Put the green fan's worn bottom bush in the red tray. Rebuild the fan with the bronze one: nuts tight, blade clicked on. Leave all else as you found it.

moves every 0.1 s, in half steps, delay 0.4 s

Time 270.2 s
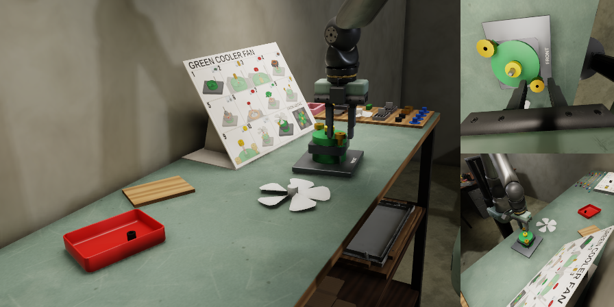C519 R560581500499600500590501455035e602462445

R467490468498442499500
R456506459500442500500
R447520450500442500500
R444530445500442500500
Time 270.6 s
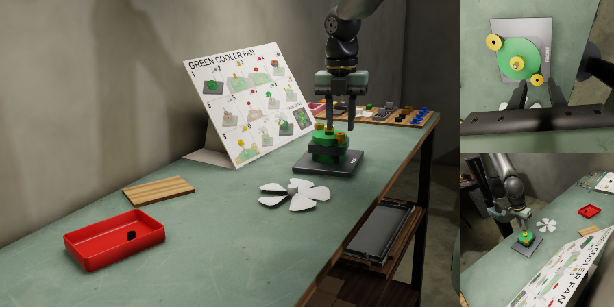C519 R560575499500600500594500467035e604461443

R442538441499442502500
R440542440499444502500
R442546444500444500500
R445544446500442500500
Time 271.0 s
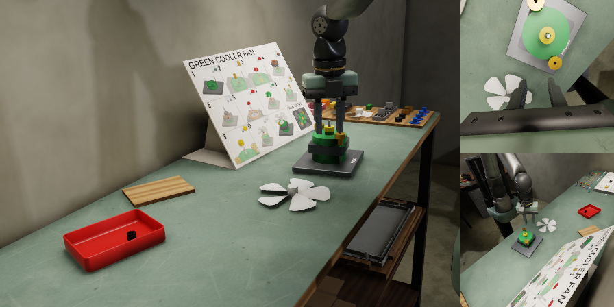C519 R550576490500600500599500511035e602461441

R453540452500442500500
R462534461500442500500
R472524474499442502500
R482514484499452502500
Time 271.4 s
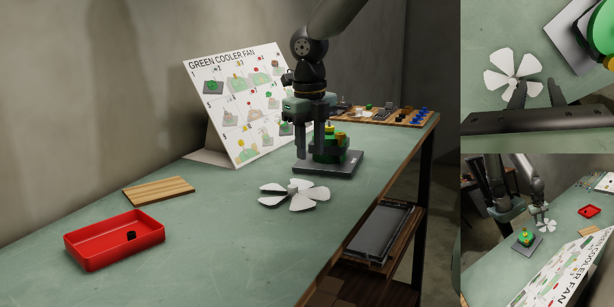C519 R537585477500600500585500553035e594464444

R495506494500474500500
hold
hold
hold
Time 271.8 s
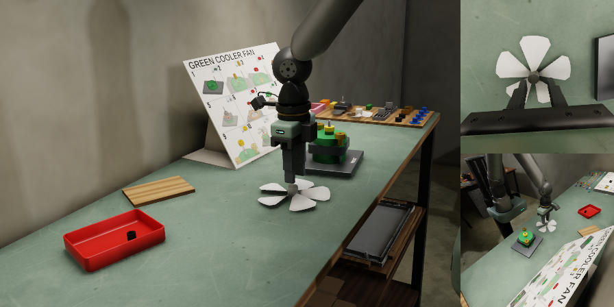C519 R529592469500600500553500585035e587468447

R500510500
R500520500
R499522502
R500518500
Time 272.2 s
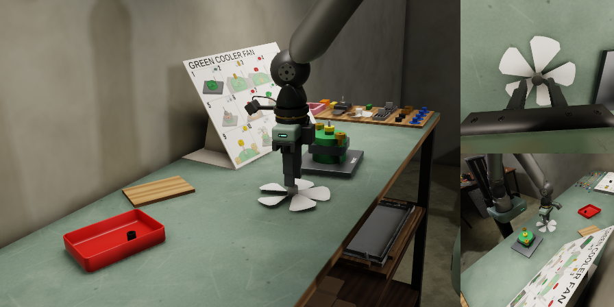C519 R528593468500600500543500590035e586468448

R500512500
hold
hold
hold
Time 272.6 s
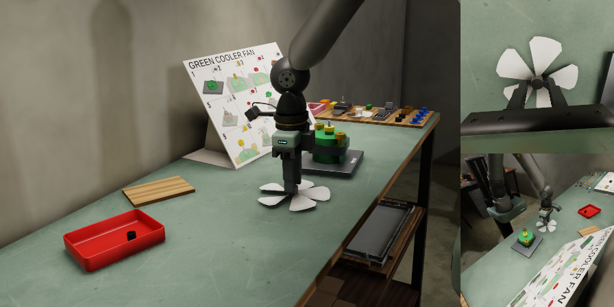C519 R528597468500600500543500590035e584469449

R500500500500500500464
hold
hold
hold
R500492500
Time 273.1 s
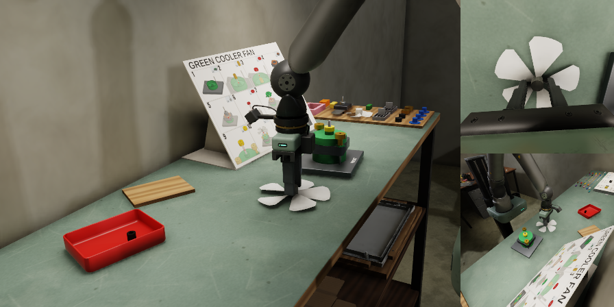C519 R528598468500600500543500590035e583470449

R500480500
R502460504
R507440510
R514424521
R524418535
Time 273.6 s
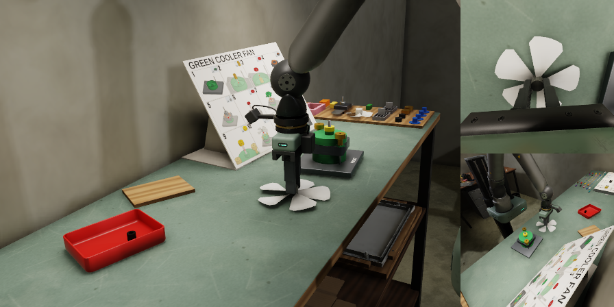C519 R528597468500600500543500590020e583470449

R534424551
R540434563
R546448572
R551460578
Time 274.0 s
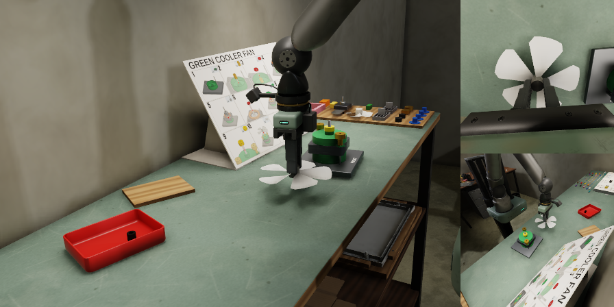C519 R530585470500600500543500590020e591465445

R554472581
R555480584
R553492580
R549502574
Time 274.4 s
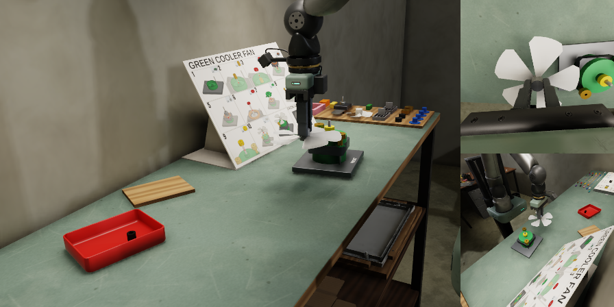C519 R538570484500600500543500590020e602462443

R538510559
R526516539
R513514520
R505506506
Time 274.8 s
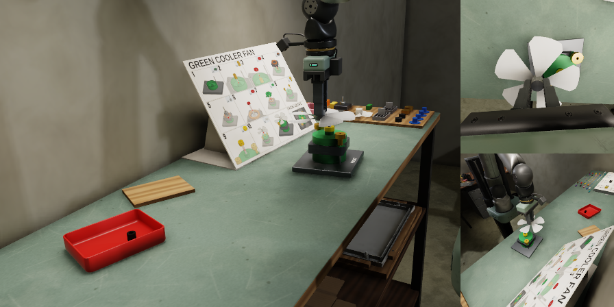C519 R550566502500600500543500590020e605462446

R502502501
hold
hold
hold
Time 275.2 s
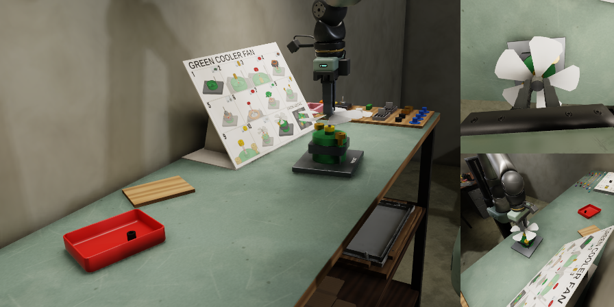C519 R556568511500600500543500590020e605463451

R498502499
R498506499
R500508500
R500510500
R500510500
R500510500
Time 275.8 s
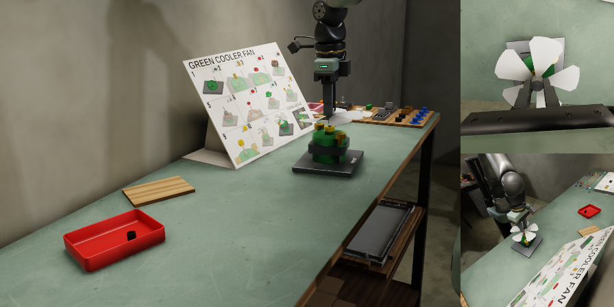C519 R556569511500600500543500590020e605463451

R500510500
R500508500
R500504500
hold
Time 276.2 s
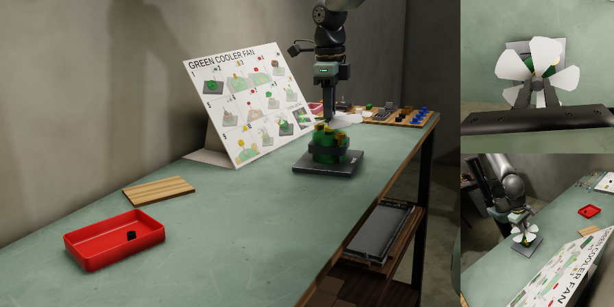C519 R556571511500600500543500590020e604463452

hold
R500504500
R500510500
R500514500
R500516500
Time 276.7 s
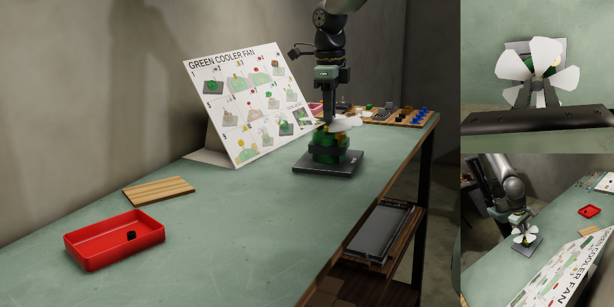C519 R556572511500600500543500590020e604464452

R500520500
R500522500
R500522500
hold
R500514500
R501506498
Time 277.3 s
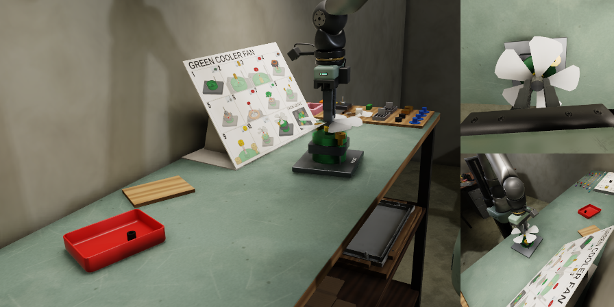C519 R556573511500600500543500590020e603464453

R501500498
R501494498
R500494500
hold
hold
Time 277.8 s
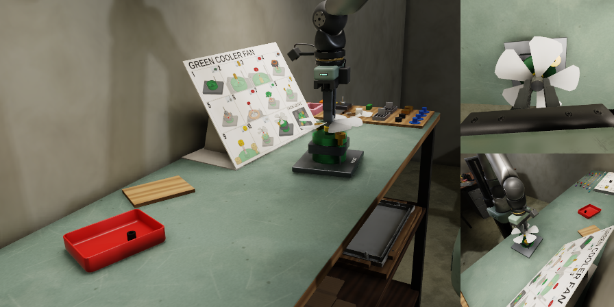C519 R556573511500600500543500590020e604464452

hold
R500494500500500500540
R500494500500500500540
R501496498500500500540
R500496500500500500540
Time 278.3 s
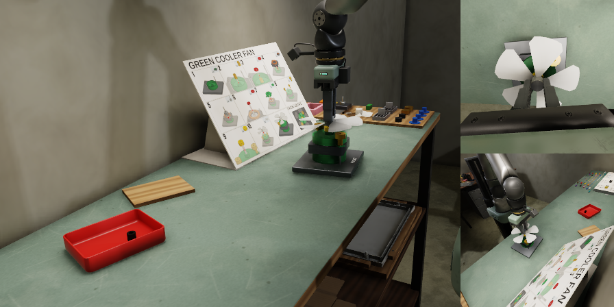C519 R556572511500600500543500590020e604464452

R500488500500500500540
R501476498500500500511
R508460489
R517446480
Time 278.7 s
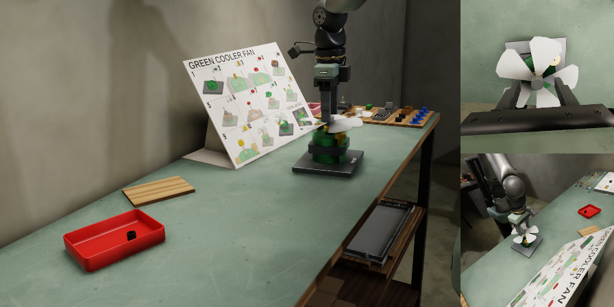C519 R556572511500600500543500590069e604464452

R524438471
R529434464
R528440463
R524452468
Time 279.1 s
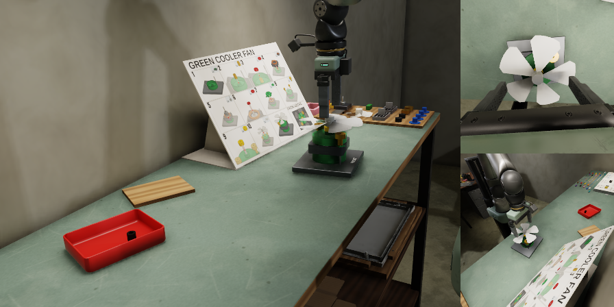C519 R557566510500600500543500590110e606462449

R518468479
R512480487
R506490492
hold
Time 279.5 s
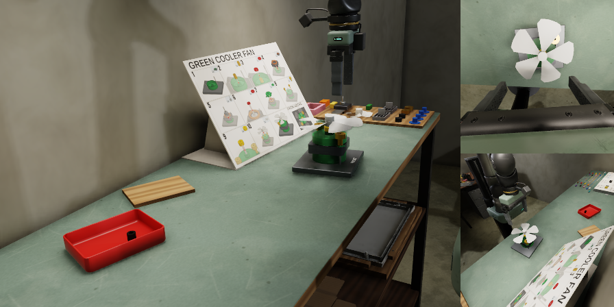C519 R563552503500600501543500590110e614458436

hold
hold
hold
hold
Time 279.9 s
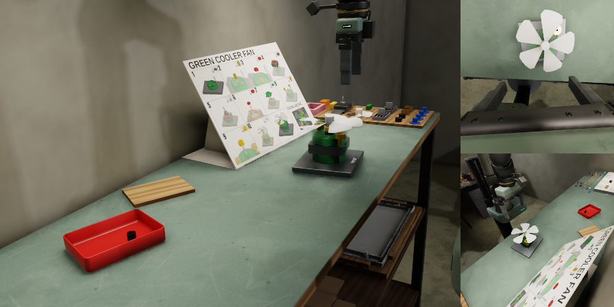C519 R566547499500600500543500590110e617457431

hold
hold
hold
hold
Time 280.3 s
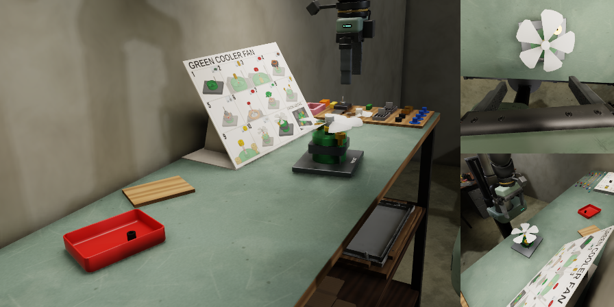C519 R566547499500600500543500590110e617457431

hold
hold
hold
hold
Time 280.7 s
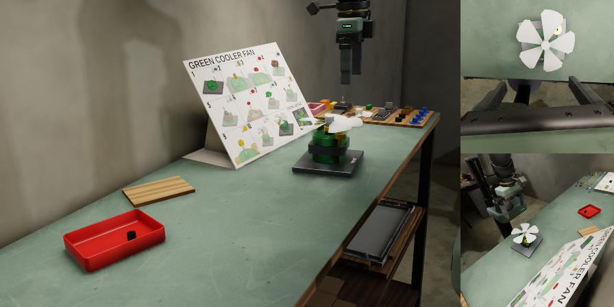C519 R566547499500600500543500590110e617457431

done
